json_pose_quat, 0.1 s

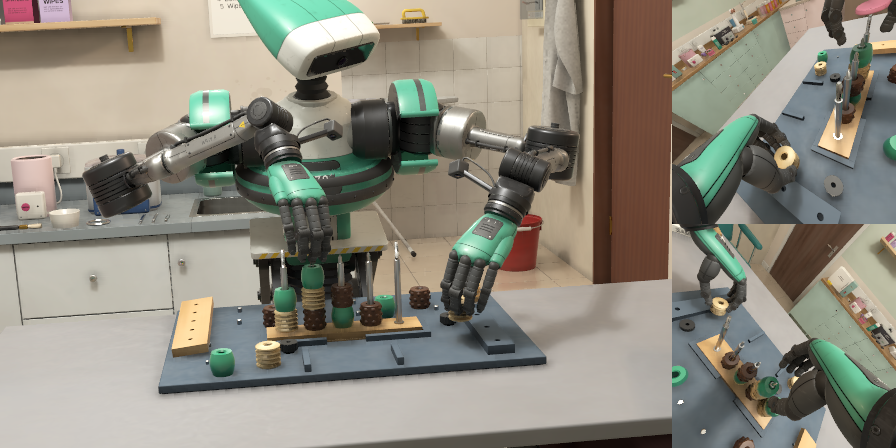R 565 -45 157, 0 -1 -100, 94 33 0, 46, tips 15 16 125, 21 77 126, 4 77 126, -12 78 122, -28 79 109. L 616 174 75, -17 -19 -97, -78 63 2, 27, tips 15 -27 124, 21 -68 125, 4 -69 125, -13 -65 122, -28 -66 110. Base. Camera 1998 -119 490, -98 8 -20, 9 99 -5
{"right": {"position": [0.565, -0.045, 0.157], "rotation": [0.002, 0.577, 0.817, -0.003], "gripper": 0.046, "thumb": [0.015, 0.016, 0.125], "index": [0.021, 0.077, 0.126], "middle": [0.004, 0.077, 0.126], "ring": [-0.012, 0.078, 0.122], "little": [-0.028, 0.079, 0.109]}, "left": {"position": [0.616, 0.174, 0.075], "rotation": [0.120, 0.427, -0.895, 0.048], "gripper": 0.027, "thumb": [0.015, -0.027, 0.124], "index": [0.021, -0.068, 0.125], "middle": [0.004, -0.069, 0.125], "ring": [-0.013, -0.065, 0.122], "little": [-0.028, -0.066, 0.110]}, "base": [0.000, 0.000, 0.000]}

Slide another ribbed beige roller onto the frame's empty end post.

{"right": {"position": [0.587, -0.060, 0.178], "gripper": 0.047, "index": [0.021, 0.076, 0.126]}, "left": {"position": [0.608, 0.161, 0.118], "rotation": [0.119, 0.446, -0.886, 0.051], "gripper": 0.012, "thumb": [0.015, -0.038, 0.121], "index": [0.021, -0.060, 0.123], "middle": [0.004, -0.064, 0.124], "ring": [-0.013, -0.063, 0.122]}}
